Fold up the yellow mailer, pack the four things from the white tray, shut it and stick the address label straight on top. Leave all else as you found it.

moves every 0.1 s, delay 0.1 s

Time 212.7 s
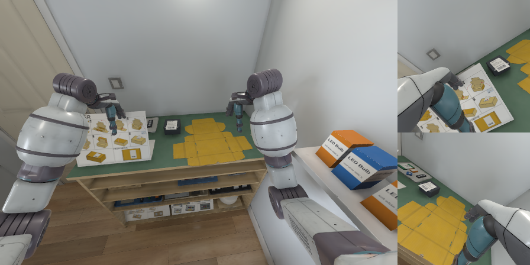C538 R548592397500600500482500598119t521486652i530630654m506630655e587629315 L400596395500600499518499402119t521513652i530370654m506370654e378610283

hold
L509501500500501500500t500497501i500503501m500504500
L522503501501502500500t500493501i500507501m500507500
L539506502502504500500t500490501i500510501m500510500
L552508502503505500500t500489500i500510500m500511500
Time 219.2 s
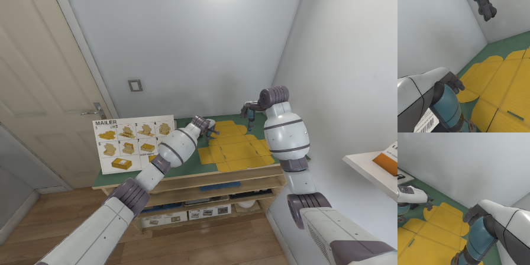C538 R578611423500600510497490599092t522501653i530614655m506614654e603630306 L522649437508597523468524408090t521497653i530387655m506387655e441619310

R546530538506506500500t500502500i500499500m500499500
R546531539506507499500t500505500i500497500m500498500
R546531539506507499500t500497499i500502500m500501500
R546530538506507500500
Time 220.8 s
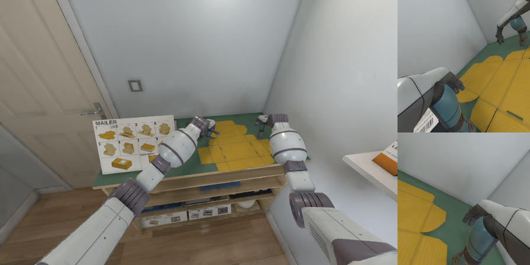C538 R615649456504597524515476596090t522503653i530613655m506614654e604629306 L522649436508597523468524408090t521497653i530387655m506387655e441619310

R500509500 L500508501
R500513500 L500512501
R500512500 L500513501501499500500
R500508500 L500512501
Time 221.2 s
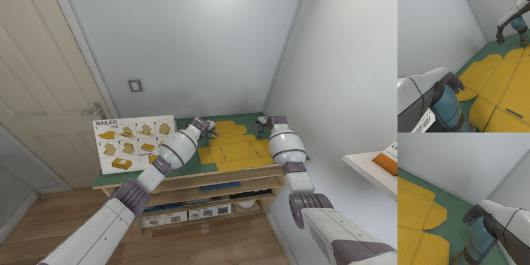C538 R615653456504597524515476596090t521502653i530613655m506614654e603630306 L522653437508597523468524408090t521497653i530387655m506387655e442620309

L500512500
L500509500
hold
Rt500499501
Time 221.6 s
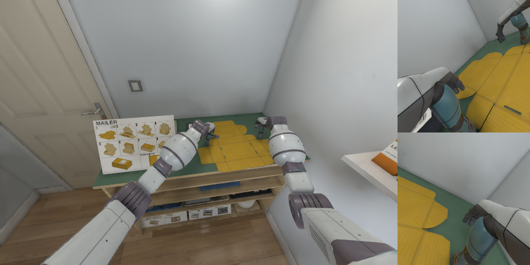C538 R615653456504597523515476596089t522504653i530613655m506614654e603630307 L522656437508597523469524408089t521497653i530387655m506387655e443621309

hold
hold
R498503495t499498500 L498504495
R495502488501501500500 L495503489
R493502480t500495499 L492502483500501499500t501503500e481511489
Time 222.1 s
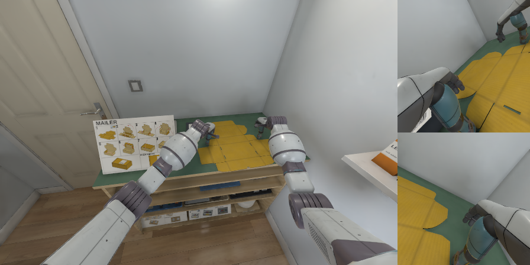C538 R615653454504597523515477596087t521506654i530613655m506614654e603631304 L521656436507597523469524408086t521493654i530387655m506387655e441622307

R492502476 L490502479t501506499e479511487
R491502475t501494499 L489502477501501500500t501507499
R490501475500501500500t501494499 L490502477t500507499
R491502474 L491503477500501500500t500506499
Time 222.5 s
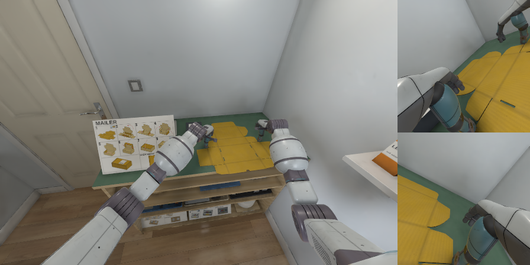C538 R612653445504597524516476596089t521503653i530613655m506614654e604637295 L518655427508597523468525409088t522496653i530387655m506387655e433626302

R492502474500501500500t501496500 L491503477
R492502474500501500500 L491503477500501500500t499506500
R492502475500501500500 L491503478500501500500
R493502477500501500500 L492503480500501500500
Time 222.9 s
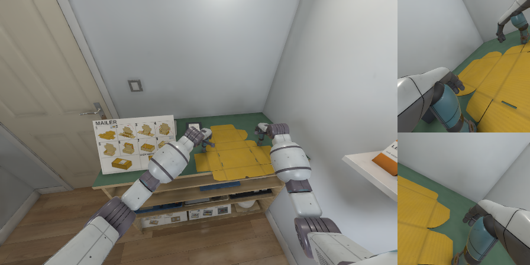C538 R608653435504597524518476595091t521501653i530613655m506614654e605642286 L515655418509597523467525409090t522498653i530387655m506387655e427631296

R494502479t500499500 L492504482500501500500
R494502482499501500500 L493504484
R495502486 L494504486500501500500
R497502491 L496504492t500504499
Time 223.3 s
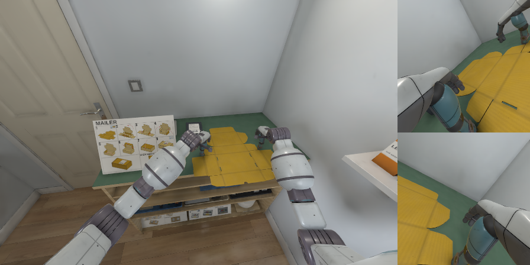C538 R606653426505597524519476595091t520501653i530613655m506614654e605645280 L512655411509597523466525409090t521497654i530387655m506387655e422633292

Rt502499500
Rt503500500
hold
R499499501i500499500m500498500 L499502499
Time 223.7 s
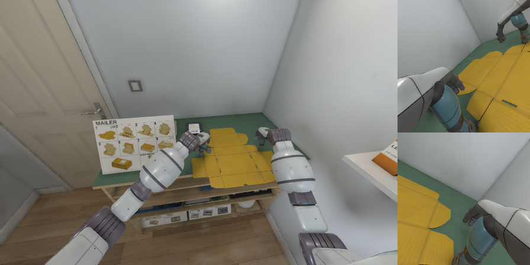C538 R605653425505597523519476595091t520501653i530613655m506614654e605645279 L511655410509597523465524410090t521497653i530387655m506387655e422633291

R499487501501501501500t502504500i500496500m500495500 L499493496500501500500
R499473502500502503500t502508500i500492500m500492500 L499483492500503500500e489493504
R501462505498504509500t502511500i500490500m500490500 L499477479500509501500t501505500
R504462509495506516500t501512500i500490500m500489500 L499482466499516501500t501499501
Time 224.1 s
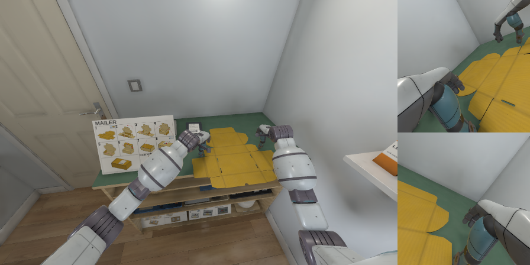C538 R605644425500597522522478595076t521508653i530605655m506606655e605643283 L511649406510597522460524412094t521501653i530387655m506387655e417631291

R507470513492509523500t500511500i500496500m500495500 L500494452498523502500t500496501
R508479516490510528500t500504500i500495500m500495500 L500503444497527502500
R508485516489510529500t500503500i500496500m500497500 L500508440496528502500
R506488513491509525500t500499500i500499500m500499500 L500508440496528501500
